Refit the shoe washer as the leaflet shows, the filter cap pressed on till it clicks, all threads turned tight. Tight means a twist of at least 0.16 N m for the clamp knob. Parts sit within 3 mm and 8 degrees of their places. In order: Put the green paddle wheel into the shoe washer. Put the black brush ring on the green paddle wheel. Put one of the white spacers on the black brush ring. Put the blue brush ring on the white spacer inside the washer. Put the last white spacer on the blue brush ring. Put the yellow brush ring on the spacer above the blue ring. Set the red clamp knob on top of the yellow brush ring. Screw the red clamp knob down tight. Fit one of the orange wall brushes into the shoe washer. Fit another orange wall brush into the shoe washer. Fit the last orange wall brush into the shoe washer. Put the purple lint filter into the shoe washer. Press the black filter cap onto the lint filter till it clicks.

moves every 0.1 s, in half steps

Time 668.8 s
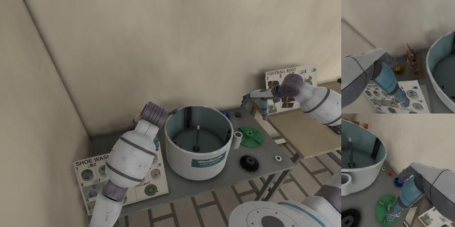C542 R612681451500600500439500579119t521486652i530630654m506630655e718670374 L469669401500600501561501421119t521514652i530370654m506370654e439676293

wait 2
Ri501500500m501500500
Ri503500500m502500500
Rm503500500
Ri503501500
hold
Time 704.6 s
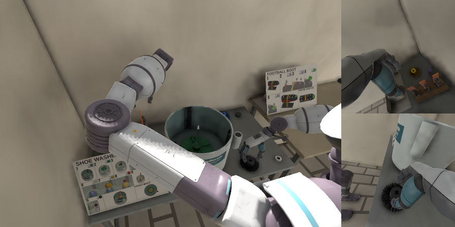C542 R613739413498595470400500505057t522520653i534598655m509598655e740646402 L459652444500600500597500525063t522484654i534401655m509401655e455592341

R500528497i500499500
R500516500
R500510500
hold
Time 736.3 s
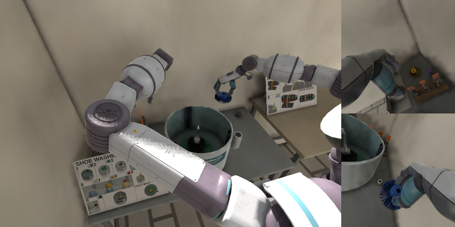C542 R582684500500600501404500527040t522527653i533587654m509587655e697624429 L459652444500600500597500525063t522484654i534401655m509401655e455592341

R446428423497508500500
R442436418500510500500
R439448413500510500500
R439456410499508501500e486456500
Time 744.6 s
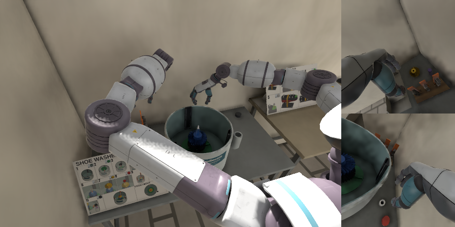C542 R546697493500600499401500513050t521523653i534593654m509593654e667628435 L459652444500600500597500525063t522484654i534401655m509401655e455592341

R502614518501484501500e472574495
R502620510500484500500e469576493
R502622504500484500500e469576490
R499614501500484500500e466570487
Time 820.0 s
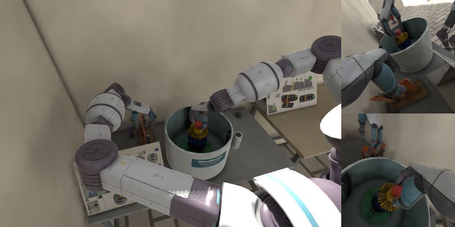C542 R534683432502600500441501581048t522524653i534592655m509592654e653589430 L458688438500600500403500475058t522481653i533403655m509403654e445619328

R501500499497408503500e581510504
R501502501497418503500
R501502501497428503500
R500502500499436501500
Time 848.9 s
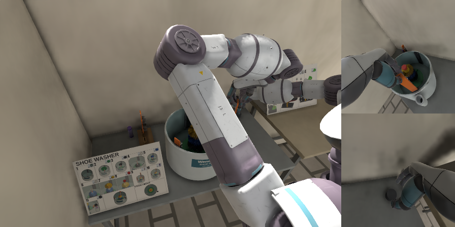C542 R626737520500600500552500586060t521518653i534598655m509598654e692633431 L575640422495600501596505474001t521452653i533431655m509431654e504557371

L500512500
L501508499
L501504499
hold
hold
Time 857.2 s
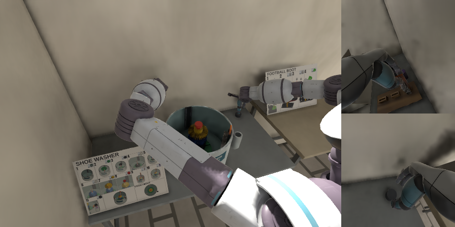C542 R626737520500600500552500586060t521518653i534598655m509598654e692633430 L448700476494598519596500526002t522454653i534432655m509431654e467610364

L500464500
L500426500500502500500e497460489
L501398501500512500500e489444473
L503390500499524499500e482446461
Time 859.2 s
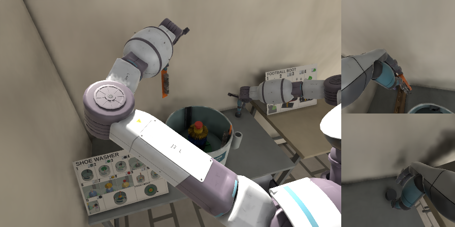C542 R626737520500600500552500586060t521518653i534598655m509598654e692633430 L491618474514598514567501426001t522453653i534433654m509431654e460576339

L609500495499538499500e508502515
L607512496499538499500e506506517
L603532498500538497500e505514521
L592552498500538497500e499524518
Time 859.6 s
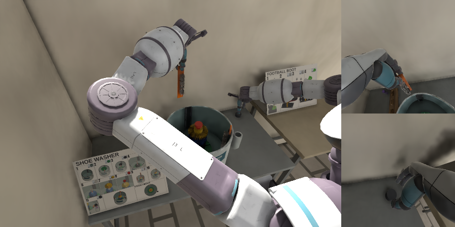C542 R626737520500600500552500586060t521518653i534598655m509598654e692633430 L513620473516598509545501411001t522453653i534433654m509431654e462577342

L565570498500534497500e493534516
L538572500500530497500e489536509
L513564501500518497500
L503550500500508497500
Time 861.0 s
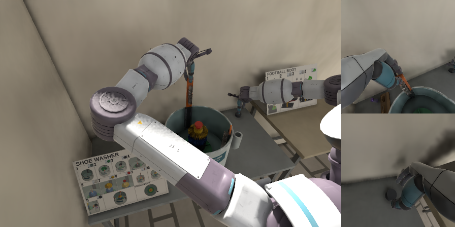C542 R626737520500600500552500586060t521518653i534598655m509598654e692633431 L523637473519598505525500403001t522453653i534433654m509431654e460585345

L496502496500494500500
L496504496500492500500
hold
L500502497
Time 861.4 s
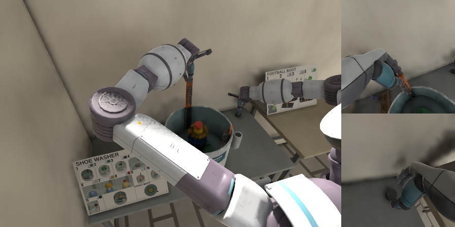C542 R626737520500600500552500586060t521518653i534598655m509598654e692633431 L522637472519598506529501404001t522453653i534433654m509431654e459585344

L500502500
L500504500
L500508500
L500512500
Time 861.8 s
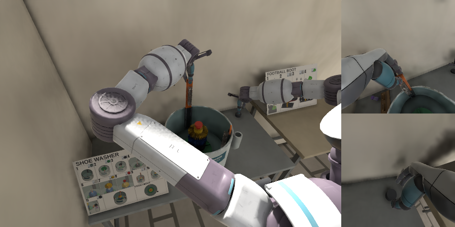C542 R626737520500600500552500586060t521518653i534598655m509598654e692633431 L522638472519598506529500404001t522453653i534433654m509431654e459585344

L500512500
L500512500
L500508500
hold
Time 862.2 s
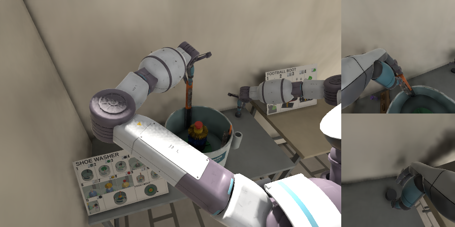C542 R626737520500600500552500586060t521518653i534598655m509598654e692633431 L522641472519598506529500404001t522453653i534433654m509431654e459586344

L501500499
hold
hold
L499532501e500504503
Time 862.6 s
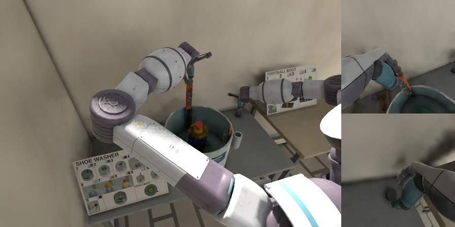C542 R626737520500600500552500586060t521518653i534598655m509598654e692633431 L523641472519598506529501404001t522453653i534433654m509431654e459586344

L499564501499500501500
L500588503
L500592503e496534513
L499594501e498530511
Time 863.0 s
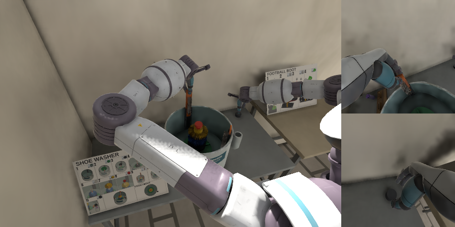C542 R626737520500600500552500586060t521518653i534598655m509598654e692633430 L522659473518598505529500404001t522453653i534433654m509431654e458591346

L500592500
L501588499
L501582499
L499568499e500526511
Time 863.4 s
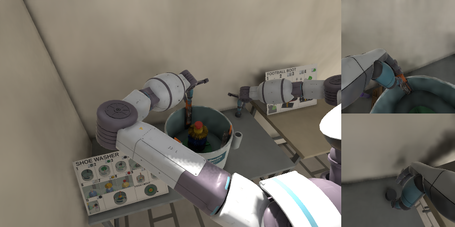C542 R626737520500600500552500586060t521518653i534598655m509598654e692633431 L523676473518598505529500404001t522453653i534433654m509431654e458599349

L500550500
L500524500
hold
hold
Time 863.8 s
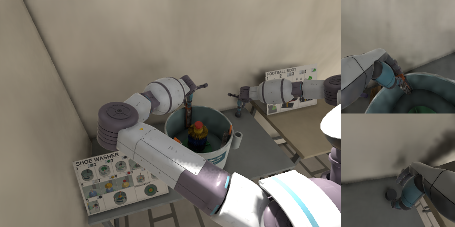C542 R626737520500600500552500586060t521518653i534598655m509598654e692633430 L522681473518598506529500404001t522453653i534433654m509431654e458601350

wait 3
L500502500t502491498i499504499m500504499
Lt500499500i500501500m500501500
L500500500t500501500i500499500m500499500
L500492500
L501464501t500501499i500499499m500499499
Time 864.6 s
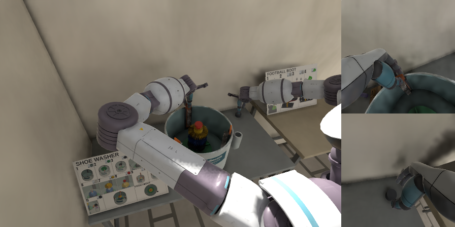C542 R626737520500600500552500586060t521518653i534598655m509598654e692633430 L522680472518598505529500404005t521455653i534431655m509430654e458601350

L496434502500498500500i500499500m500499500
L465424500500490503500t500504500i500494500m500495500e498464482
L429440500499482504500t500509500i500490500m500492500e493468475
L401464501496476504500t500511500i500488500m500489500e488480469
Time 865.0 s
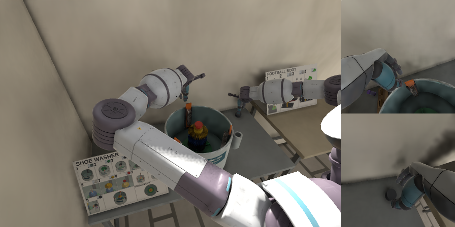C542 R626737520500600500552500586060t521518653i534598655m509598654e692633430 L513666473516598507537500407018t521461653i534424654m509424654e457596346

L391484502496476504500t500512500i500488500m500489500e486496474
L387494504497476506500t500511500i500489500m500488500e488500478
L388502502497476506500i500492500e488502478
L390502501497476506500e489504482
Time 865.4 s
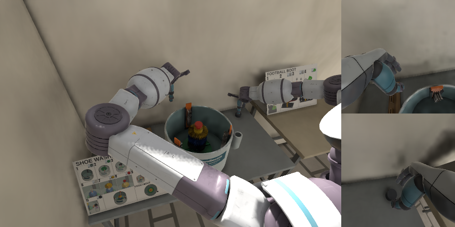C542 R626737520500600500552500586060t521518653i534598655m509598654e692633431 L493666473513599507550499414042t521473653i534411654m509411654e454595341

L390506501497476506500e493504488
L390514501497476506500e494508492
L390518504497474506500e496510496
L391524502497474506500e497514503
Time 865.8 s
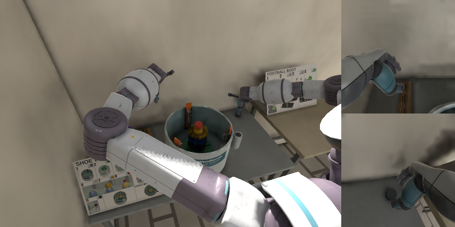C542 R626737520500600500552500586060t521518653i534598655m509598654e692633431 L467668474508599506567499425044t521474653i534410654m509410654e452597338

L393528504497476506500e500510506
L397542502496476504500
L401548503497476506500
L408560502497476506500
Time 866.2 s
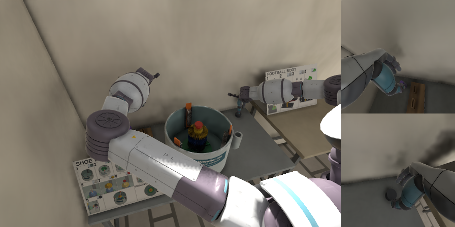C542 R626737520500600500552500586060t521518653i534598655m509598654e692633430 L446677474505600505578499438045t521474653i534410654m509410654e452601340

L414570502496476504500e508530529
L424582503496476504500e514530535
L436590504496476504500e517536540
L452600502497476506500e518542542
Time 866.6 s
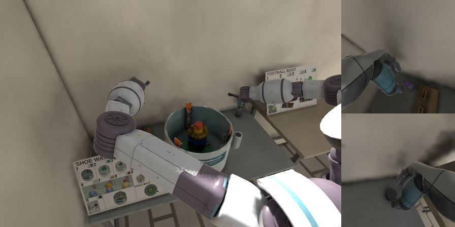C542 R626737520500600500552500586060t521518653i534598655m509598654e692633430 L431693474503600502588498452045t521474653i534410654m509410654e455608347

L465606500497476506500e521546545
L479600502496478504500
L489588503497480503500
L499572501497488503500
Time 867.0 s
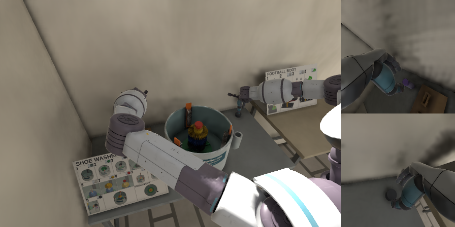C542 R626737520500600500552500586060t521518653i534598655m509598654e692633430 L426711475501600500594499465045t521474653i534410654m509410654e459617356

L500552500500494503500
L500526500
hold
hold
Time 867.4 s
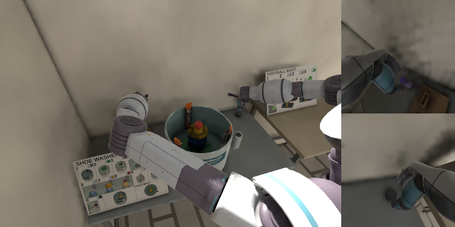C542 R626737520500600500552500586060t521518653i534598655m509598654e692633430 L426718474500600500595500467045t521474653i534410654m509410654e461622358

hold
hold
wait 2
L499512499t500499500i500501500m500501500e503502506
L494528497m499500500e504510507
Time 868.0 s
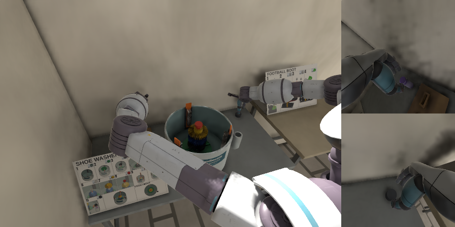C542 R626737520500600500552500586060t521518653i534598655m509598654e692633430 L426718474500600500594500467045t521474653i534410654m509410654e461622358

L496542499t501493500i499503500m500503500e507518510
L497546500t500498500i500502500m500502500
L501536501t500496500i500502500m500502500
L501528499t499502500
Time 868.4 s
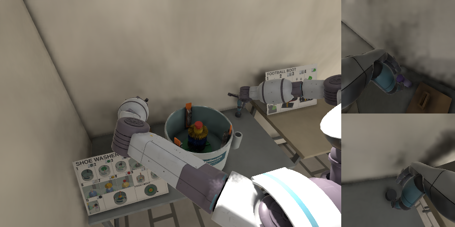C542 R626737520500600500552500586060t521518653i534598655m509598654e692633430 L425726474500600500595500467038t522470653i534412654m509412654e462626360

L500514500
L499510499499500501500
Li500499500
hold
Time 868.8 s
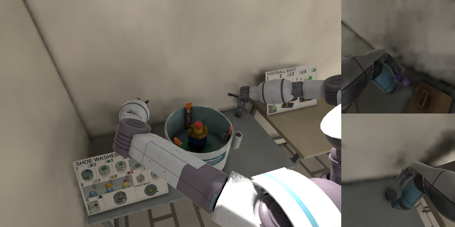C542 R626737520500600500552500586060t521518653i534598655m509598654e692633430 L425730474500600499594500467039t521472653i534413654m509413654e463627361

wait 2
Lt500498500i500503500m500503500
Lt500496500i500505500m500504500
Lm500504500
Lt500497500i500505500m500504500
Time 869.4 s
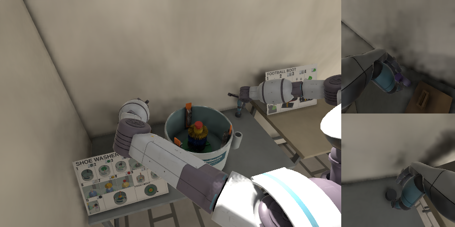C542 R626737520500600500552500586060t521518653i534598655m509598654e692633430 L425730474500600499594500467032t521469653i534416654m509416654e463627360

Lt500497500i500505500m500504500
Li500505500m500504500
Lt500497500i500505500m500504500
Lt500501500i500505500m500504500
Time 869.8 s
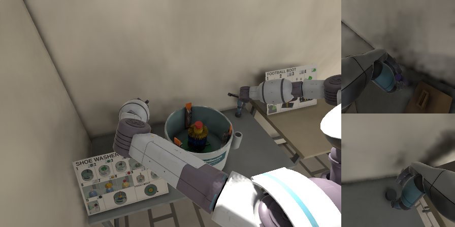C542 R626737520500600500552500586060t521518653i534598655m509598654e692633430 L425729474500600499594500467026t521467653i534422655m509421654e463627360

Li500501500m500499500
Lt501493499i499502499m500501499
Lt502485497i499504498m500504498
Lt502484496i499506498m500506498
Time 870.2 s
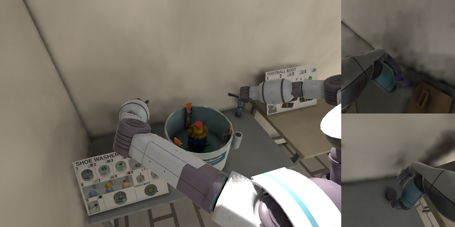C542 R626737520500600500552500586060t521518653i534598655m509598654e692633430 L425730474500600499594500467024t522465653i534422655m509421654e463627360

L500480500500502500500t501487497i499507498
L503444500500506500500t501486497i499509498m500507498
L504408498501512499500m499508497e476446470
L508392497501518499500t501485496i498509497e473436458
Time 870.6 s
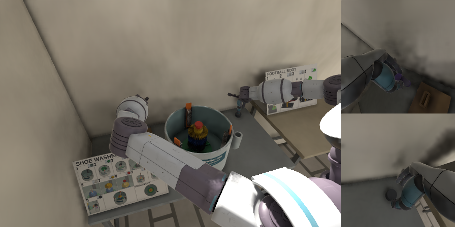C542 R626737520500600500552500586060t521518653i534598655m509598654e692633430 L426720474500600500593500463022t522465653i534423655m509422654e460622357

L513388495500522500500t501484495i498509497e475438460
L520388494499522499500e476444456
L527390492499522499500e479446458
L532392489499522499500e480448454
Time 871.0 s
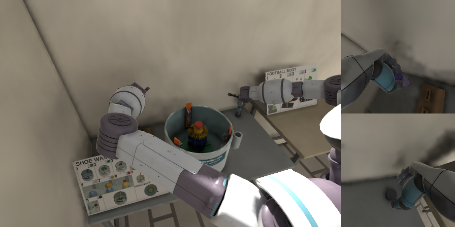C542 R626737520500600500552500586060t521518653i534598655m509598654e692633430 L428700473499600500587501451022t521465653i534423655m508423654e455610348

L542394487500522497500e483452454
L550400481500522497500e483458454
L559406481499522499500e487460458
L566412477499522499500e489464462
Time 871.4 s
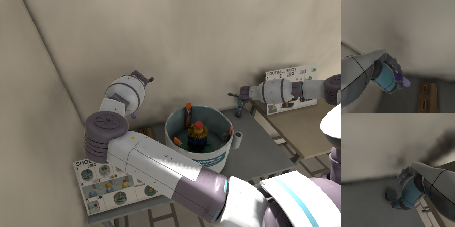C542 R626737520500600500552500586060t521518653i534598655m509598654e692633430 L439676469499600501577501436022t521465652i534423655m508423654e452600338

L574422473499522499500e490466461
L580424473499522499500
L587432472499522499500
L589438469497520497500
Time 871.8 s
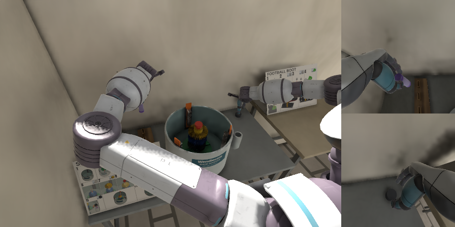C542 R626737520500600500552500586060t521518653i534598655m509598654e692633430 L455661463499600501566501425022t521465652i534423655m508423654e450594330

L595446468498522496500e498476476
L597454467500522497500
L601458465499522499500
L602462464499522499500
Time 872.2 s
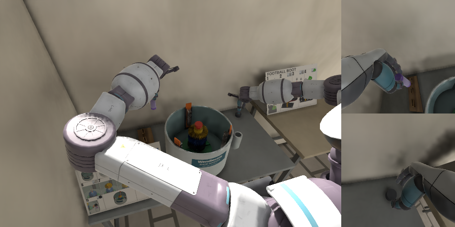C542 R626737520500600500552500586060t521518653i534598655m509598654e692633431 L475650456499600501554501416022t521465652i534423655m508423654e449590325

L604468465497522497500e503482491
L604474465497522497500e506480497
L606478465499522499500e507480501
L609482465499522499500e507482504
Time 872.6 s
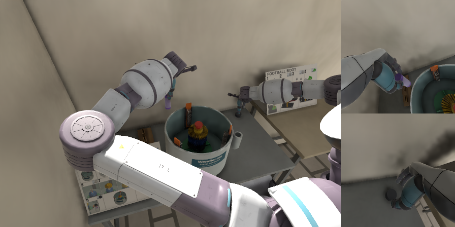C542 R626737520500600500552500586060t521518653i534598655m509598654e692633430 L493645450499600500542501409022t521465652i534423655m508423654e449587323

L611488464499522499500e509482508
L609490462500522497500e509484508
L608492464500522497500e512484514
L608494464497522497500e513484521
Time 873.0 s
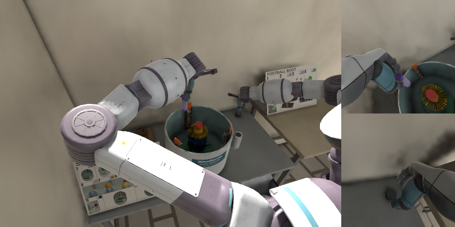C542 R626737520500600500552500586060t521518653i534598655m509598654e692633431 L518642441499600501526501403022t521465652i534423655m508423654e451583325

L608498464497522497500e516482526
L608498464499522499500e518480528
L608502464499522499500e521478530
L609506462499522499500e524480536
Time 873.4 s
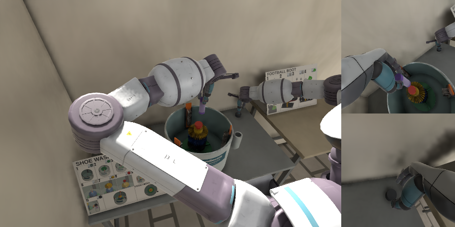C542 R626737520500600500552500586060t521518653i534598655m509598654e692633430 L540642433499600500510500401022t521465652i534423655m508423654e455579331

L608508464500522497500e527482539
L606510462500522497500e530482541
L606518462499522499500e530484547
L605524464499522499500e537486554
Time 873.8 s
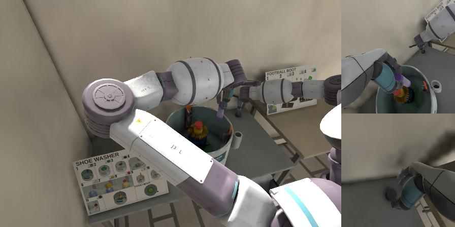C542 R626737520500600500552500586060t521518653i534598655m509598654e692633430 L562644426499600500495500400022t521465652i534423655m508423654e461575340

L601534465499522499500e537492557
L597546467500522497500e537502560
L578558472500520497500e532516557
L554570480499518499500e522528550
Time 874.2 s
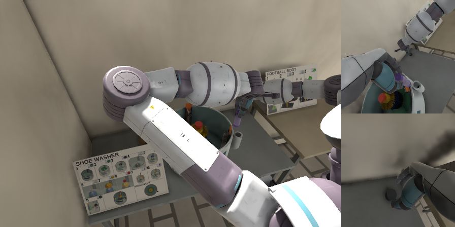C542 R626737520500600500552500586060t521518653i534598655m509598654e692633430 L580651419500600500481500402022t521465652i534423655m508423654e469574352

L529568489499514499500e508534535
L513556495e502532524
L501534499501504499500e496522510
L500514500
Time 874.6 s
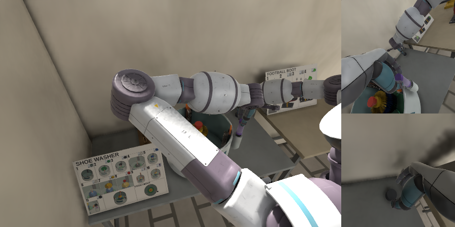C542 R626737520500600500552500586060t521518653i534598655m509598654e692633431 L585664417500600500473500404022t521465652i534423655m508423654e471580358

hold
L500500500
hold
hold
hold
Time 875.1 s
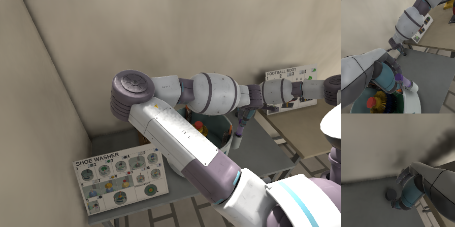C542 R626737520500600500552500586060t521518653i534598655m509598654e692633430 L585665417500600500473500404022t521465652i534423655m508423654e471580358

hold
L500502500
L500506503
L500510503
L500512503
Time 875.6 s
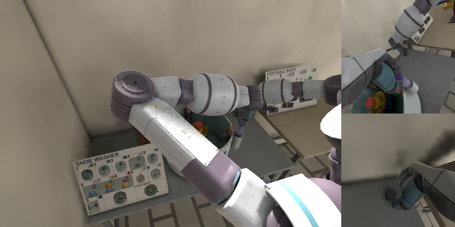C542 R626737520500600500552500586060t521518653i534598655m509598654e692633430 L585666418500600500473500404022t521465652i534423655m508423654e471581358

L500512500
L500512500
L500512500
L500510500
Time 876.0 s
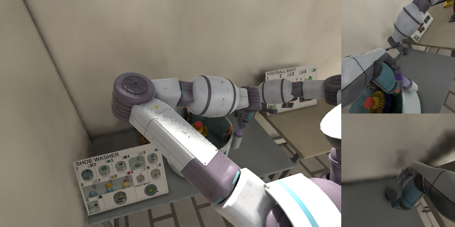C542 R626737520500600500552500586060t521518653i534598655m509598654e692633430 L585668418500600500473500404022t521465652i534423655m508423654e471583359

hold
hold
hold
L501526499
L501552499e501528517
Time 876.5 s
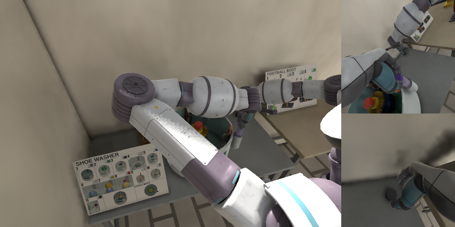C542 R626737520500600500552500586060t521518653i534598655m509598654e692633430 L585670418500600500473500404022t521464652i534423655m508423654e471584360

L500568497e502536521
L500564500503500500500e501540520
L501552499e501536517
L500540497
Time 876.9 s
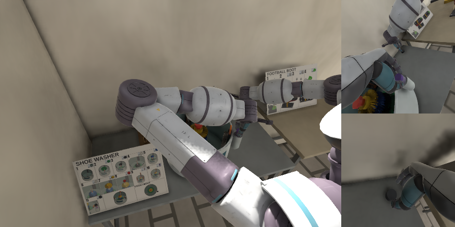C542 R626737520500600500552500586060t521518653i534598655m509598654e692633431 L585682418500600501473501404022t521465652i534423655m508423654e471592364

L500520497
hold
hold
hold
R499516501t500502500
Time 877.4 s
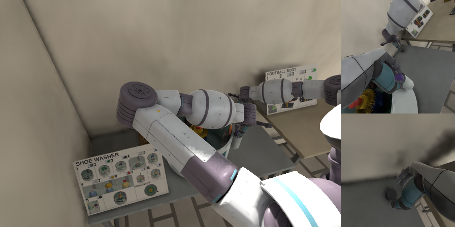C542 R626737520500600500552500586060t521518653i534598655m509598654e692633430 L585686417500600501473501404022t521465652i534423655m508423654e471594365

R496532502t500506500i500498500m500498500
R496544502t500502500m501499500
R496544502t500502500
R499538499t500498500i500499500m500499500
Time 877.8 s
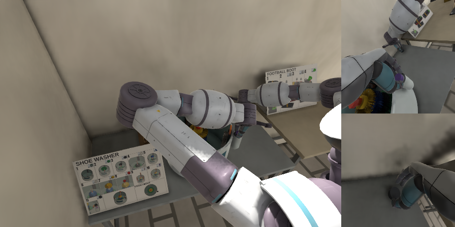C542 R625744520500600499552501586055t521522653i534596655m509597654e690638431 L585686418500600501473501404022t521464652i534423655m508423654e471594365

R500528497e492510500
R501514501 Lt501485496i498510497m500506498
R500510500 L500500500
hold
